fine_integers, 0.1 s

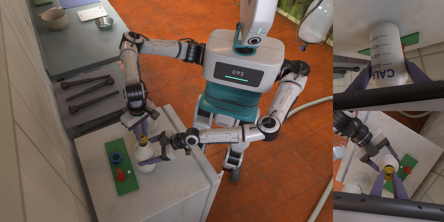R 509 -312 1103, 0 1 -100, 91 -42 0, 24. L 514 -323 956, 31 -81 -50, 93 36 0, 91. Base. Camera 1002 -19 1942, -60 -22 -77, -33 94 -1
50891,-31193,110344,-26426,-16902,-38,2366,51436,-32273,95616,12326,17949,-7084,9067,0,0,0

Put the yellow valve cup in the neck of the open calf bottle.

50874,-31215,110404,-26456,-16905,-95,1723,51438,-32279,95614,12334,17940,-7067,8174,-28,5,1
